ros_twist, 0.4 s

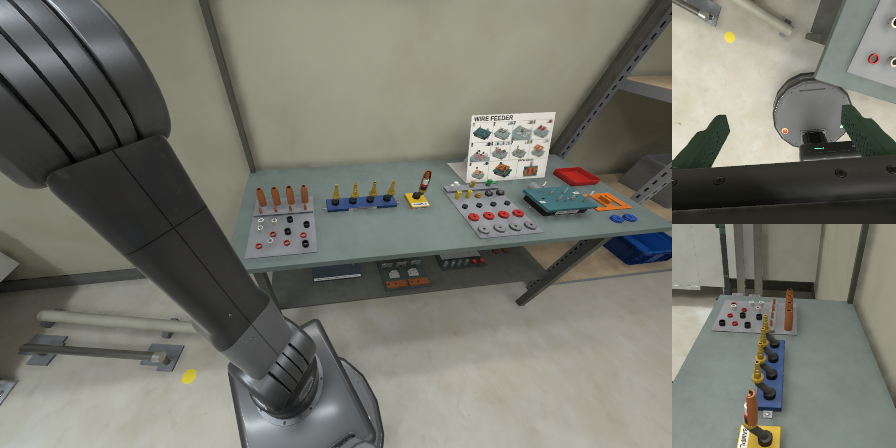R 480 162 272, 0 0 -100, 0 -100 0, 110. Base. Camera -98 -34 620, 62 -35 -70, -49 -87 0

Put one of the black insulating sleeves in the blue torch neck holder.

twist: {linear: {x: -0.001, y: -0.011, z: 0.002}, angular: {x: 0.01, y: 0.00, z: 0.00}}
gripper: {position: 0.110}
cmd_vel: {linear: {x: -0.008, y: -0.121}, angular: {z: 0.000}}
